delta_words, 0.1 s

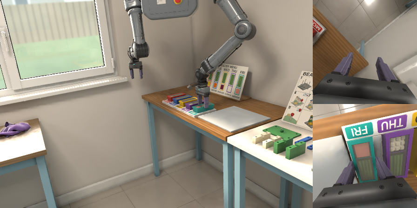R 255 546 1622, 0 100 0, -45 0 89, 57. L -191 406 2031, 0 100 0, -92 0 39, 66. Base. Camera 1400, -3 30 95, 100 9 0

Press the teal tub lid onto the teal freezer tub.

R down 12 near 1 tipaway 0 close 10 L left 1 B500500500
